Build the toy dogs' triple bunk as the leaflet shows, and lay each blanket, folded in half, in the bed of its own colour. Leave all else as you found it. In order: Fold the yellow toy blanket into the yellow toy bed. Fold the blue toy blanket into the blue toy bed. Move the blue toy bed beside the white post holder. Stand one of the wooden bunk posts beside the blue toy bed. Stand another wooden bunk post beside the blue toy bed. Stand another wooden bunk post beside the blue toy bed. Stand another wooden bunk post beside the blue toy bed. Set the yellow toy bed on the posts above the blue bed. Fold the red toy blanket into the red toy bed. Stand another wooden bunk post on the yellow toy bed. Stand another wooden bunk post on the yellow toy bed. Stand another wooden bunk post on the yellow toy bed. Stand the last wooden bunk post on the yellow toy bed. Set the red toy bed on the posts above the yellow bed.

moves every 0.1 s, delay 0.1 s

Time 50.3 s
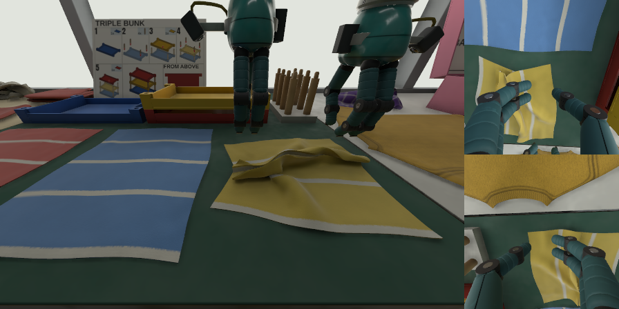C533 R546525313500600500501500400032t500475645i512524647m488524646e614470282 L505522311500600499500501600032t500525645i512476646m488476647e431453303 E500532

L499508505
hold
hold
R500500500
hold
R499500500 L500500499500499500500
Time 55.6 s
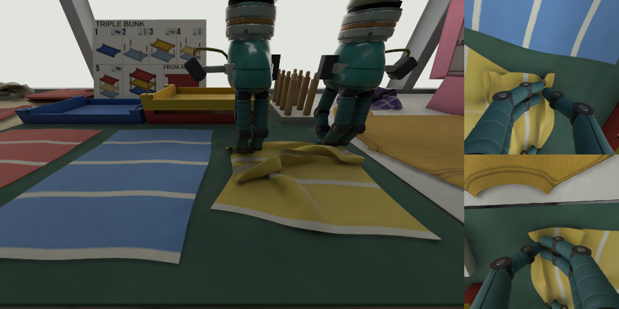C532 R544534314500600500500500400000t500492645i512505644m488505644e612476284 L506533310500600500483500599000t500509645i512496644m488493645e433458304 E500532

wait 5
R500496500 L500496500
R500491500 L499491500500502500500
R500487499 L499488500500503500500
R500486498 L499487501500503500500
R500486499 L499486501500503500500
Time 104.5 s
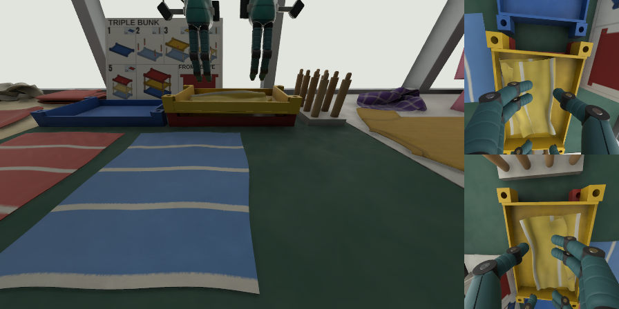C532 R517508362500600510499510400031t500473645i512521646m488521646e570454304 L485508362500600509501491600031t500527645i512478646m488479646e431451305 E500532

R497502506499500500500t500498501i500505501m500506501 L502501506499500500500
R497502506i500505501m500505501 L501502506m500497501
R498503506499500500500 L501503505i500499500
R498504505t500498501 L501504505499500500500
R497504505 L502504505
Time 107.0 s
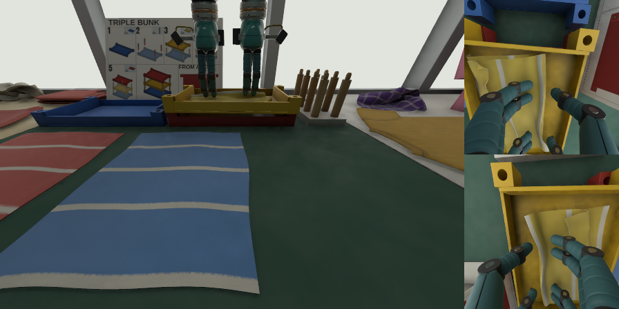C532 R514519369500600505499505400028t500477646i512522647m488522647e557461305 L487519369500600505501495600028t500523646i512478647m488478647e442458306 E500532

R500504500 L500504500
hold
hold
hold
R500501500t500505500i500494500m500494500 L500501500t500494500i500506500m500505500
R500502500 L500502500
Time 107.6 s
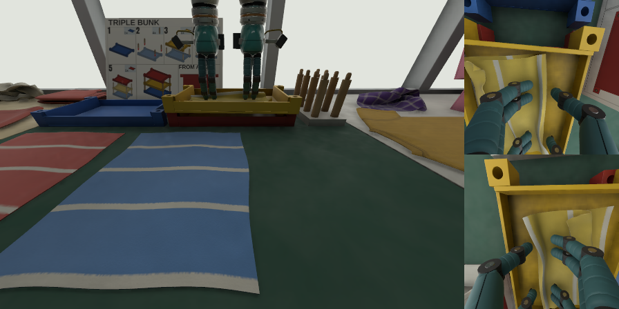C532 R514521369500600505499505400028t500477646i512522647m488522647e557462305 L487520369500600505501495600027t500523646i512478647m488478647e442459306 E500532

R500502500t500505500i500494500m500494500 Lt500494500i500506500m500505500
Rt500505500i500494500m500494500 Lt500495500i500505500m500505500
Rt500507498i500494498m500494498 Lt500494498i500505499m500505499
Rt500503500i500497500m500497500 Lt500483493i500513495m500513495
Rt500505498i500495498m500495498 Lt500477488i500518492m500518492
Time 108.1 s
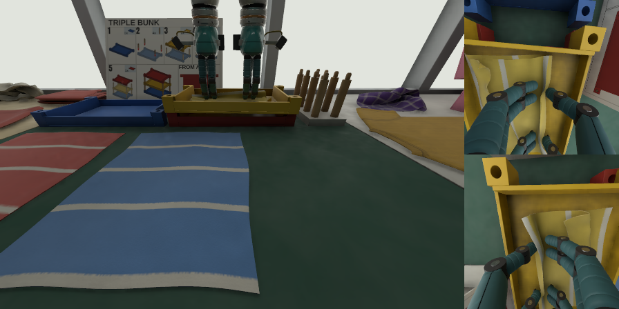C532 R514521369500600505499505400009t500486645i512513646m488513646e557462305 L487521369500600505501495600010t500513645i512487646m488486646e442459306 E500532

Rt500509496i500492497m500492497 Lt500486493i500512495m500512495
Rt500510496i500492497m500492497 Lt500495499i500505499m500505499
Rt500496502i500504501m500504501 Lt500499500i500502500m500502500
Rt500493503i500506502m500506502 Lt500501501i500501501m500500501
Rt500492504i500507503m500507503 Lt500501501i500500501
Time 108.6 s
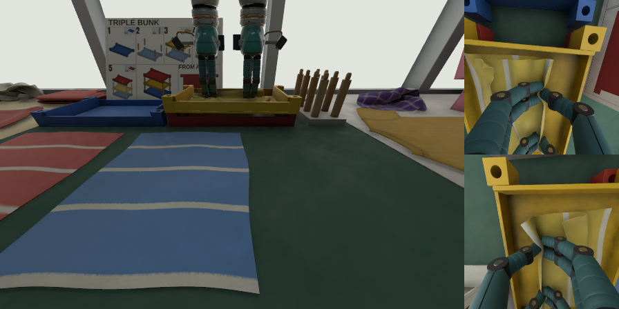C532 R514521369500600505499505400002t500490644i512509645m488509645e557462305 L487521369500600505501495600000t500506642i512493645m488492644e442459306 E500532

Rt500497501i500503501m500503501 Lt500502502i500499501m500499501
Lt500502502
Ri500499500m500499500 Lm500499501
Rt500501500 Lt500501501
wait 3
Lt500497499i500505497m500507497
hold
hold
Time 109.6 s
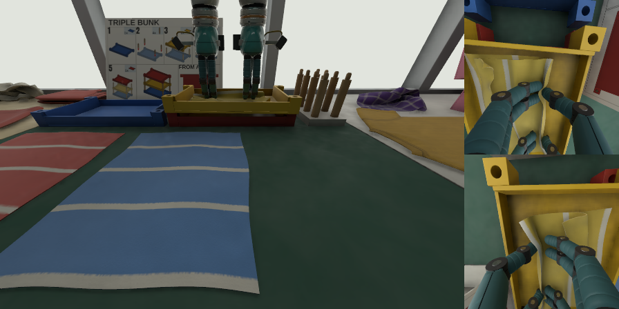C532 R514521369500600505499505400010t500486646i512513647m488513647e557462305 L487521369500600505501495600000t500508645i512493645m488492646e442459306 E500532

hold
Li500503499
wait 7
Rt500508498i500490496m500490496
hold
hold
hold
hold
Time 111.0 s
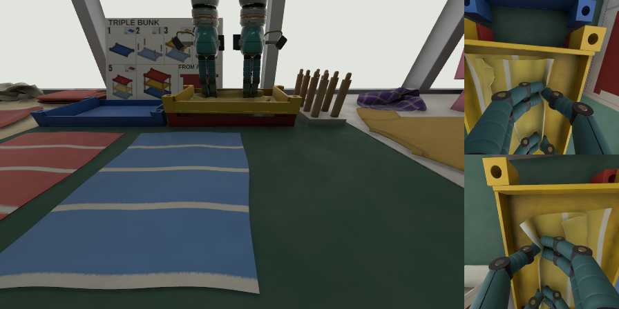C532 R514521369500600505499505400000t500491645i512506644m488506644e557462305 L487521369500600505501495600000t500508645i512494644m488494645e442459306 E500532

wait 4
R501491499 L501492499
R501483498 L501484497
R502477497 L501478497
R502476497 L502477497
R501474497501500501500 L502475496501499500500
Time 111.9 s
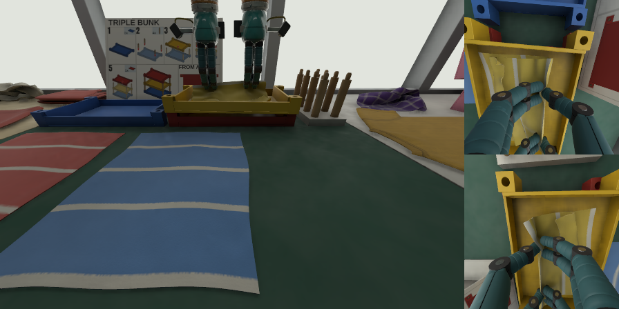C532 R514514368500600506499506400000t500491645i512506644m488506644e559459305 L488514368500600505501495600000t500508645i512494644m488494645e441456306 E500532

R502474496 L501475496502499500500
R502473496502500500500 L501474496502500500500
R501472496503500499500 L502472496502500500500
R501473496502500500500 L502472496502500500500
R501473496502500500500 L501473496502500500500
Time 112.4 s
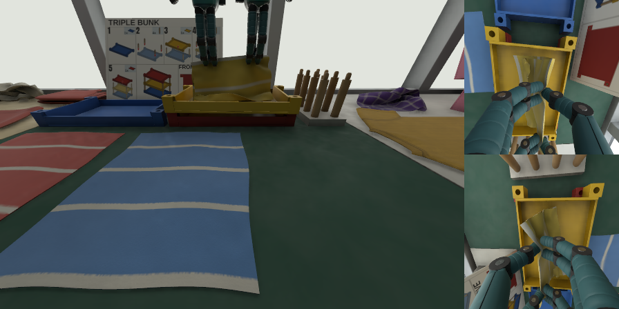C532 R515499366500600509499509400000t500491645i512506644m488506644e563451304 L489499366500600509500491600000t500508645i512494644m488494644e439448305 E500532

R501474496502500500500 L501475497502500500500
R501475497502500500500 L501476497502500500500
R501478497502500500500 L501477496502500500500
R500481497 L501480497502500500500
R500489498501500500500 L500488499
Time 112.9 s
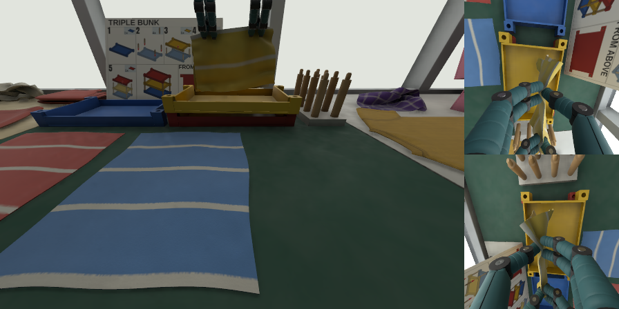C532 R516485364500599513499513401000t500491645i512506644m488506644e565443303 L489485364500599513500487599000t500508645i512494644m488494644e437441304 E500532

hold
hold
hold
hold
hold
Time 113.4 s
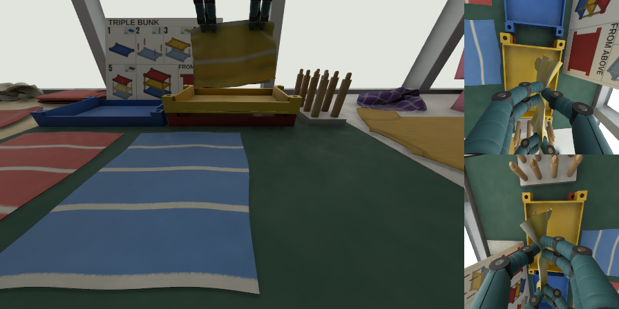C532 R516484364500599514499514401000t500491645i512506644m488506644e566442303 L489483364500599514500486599000t500508645i512494644m488494644e437439303 E500532

hold
hold
hold
hold
hold
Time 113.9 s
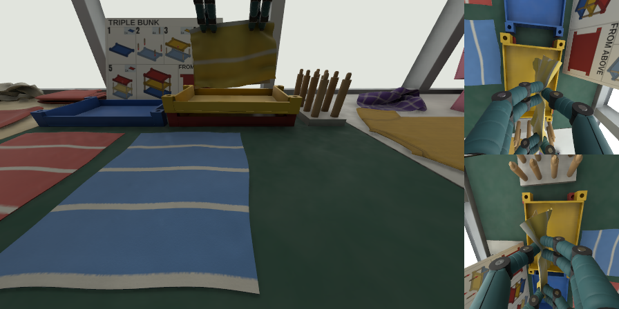C532 R516484364500599514499514401000t500491645i512506644m488506644e566442303 L489483364500599514500486599000t500508645i512494644m488494644e437439303 E500532

hold
hold
hold
hold
hold
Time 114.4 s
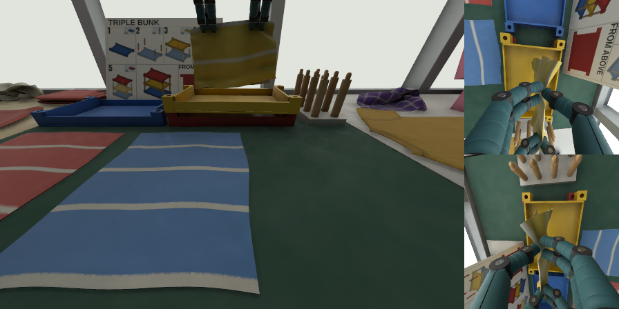C532 R516484364500599514499514401000t500491645i512506644m488506644e566442303 L489484364500599514500486599000t500508645i512494644m488494644e437439303 E500532

hold
hold
hold
hold
hold
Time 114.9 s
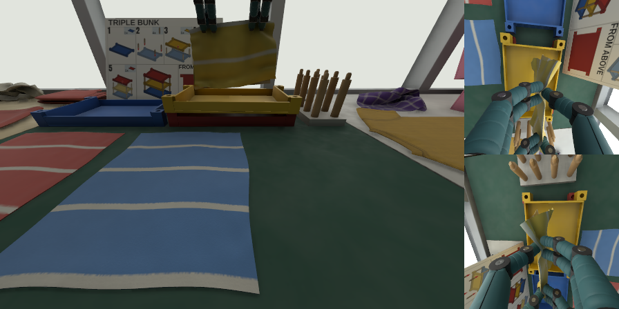C532 R516484364500599514499514401000t500491645i512506644m488506644e566442303 L489484364500599514500486599000t500508645i512494644m488494644e437439303 E500532

hold
hold
hold
hold
hold
hold
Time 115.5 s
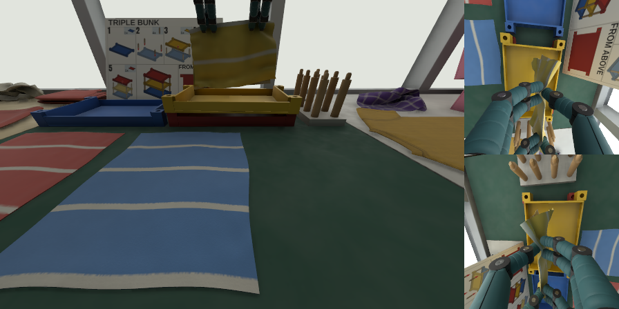C532 R516484364500599514499514401000t500491645i512506644m488506644e566442303 L489484364500599514500486599000t500508645i512494644m488494644e437439303 E500532

hold
R500499493 L500497493
R500498485 L500494486
R500497481 L500493482
R500498481 L500495481
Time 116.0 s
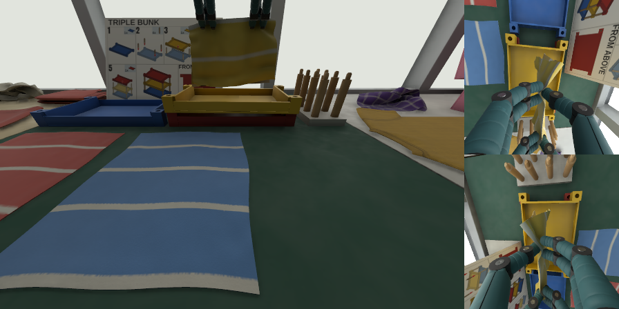C532 R515483359500599514499514401000t500491645i512506644m488506644e568442302 L489482360500599514500486599000t500508645i512495644m488494644e435438303 E500532

R499499481 L500496481
R500500480 L500498481
R500501478 L500500479
R500502476 L500502477
R499505475 L500505475
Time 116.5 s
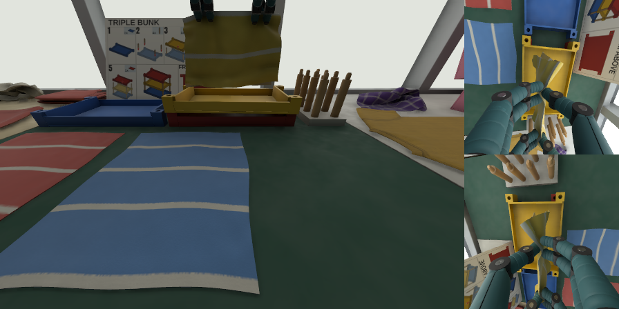C532 R515483348500599514499514401000t500491645i512506644m488506644e576441301 L489481349500599514500486599000t500508645i512495644m488494644e427436301 E500532

R499509475 L500509476
R500513480 L500512481
R500515487 L500514488e494502499
R501518499 L500518498
R501519509 L500519508
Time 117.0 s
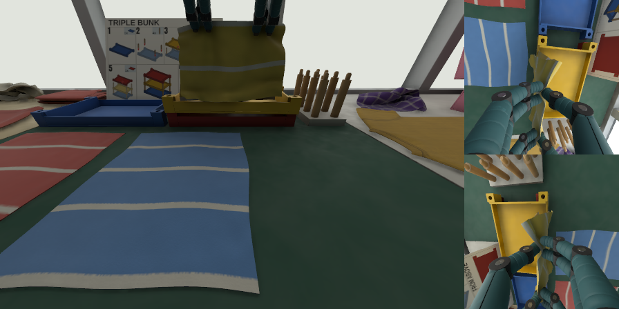C532 R515489337500599514499514401000t500491645i512506644m488506644e582444300 L489487339500599514500486599000t500508645i512495644m488494644e421437300 E500532

R500515516500500500500 L500515516500500500500
R500510521501500500500 L500510521501500500500
R500508522 L500508523502500500500
R500509522502500500500 L500508522
R500510520503500500500 L500510520502501500500
